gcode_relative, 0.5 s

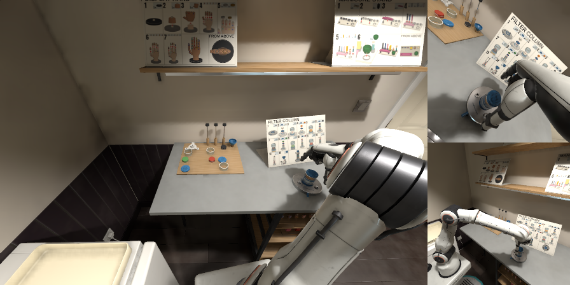R 453 -450 1023, 3 0 -100, 100 6 3, 98, tips 23 -15 176, 21 148 176, 9 62 105, -14 57 94, -30 56 84. Base. Camera 28 140 1553, 81 -14 -57, -17 -99 0

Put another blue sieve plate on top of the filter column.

G91 G1 X7.5 Y13.2 Z5.2 A2.0 B0.3 C-4.7 S81.8
M100 (thumb) -1.8 14.6 1.0
M100 (index) -0.2 -9.0 2.1
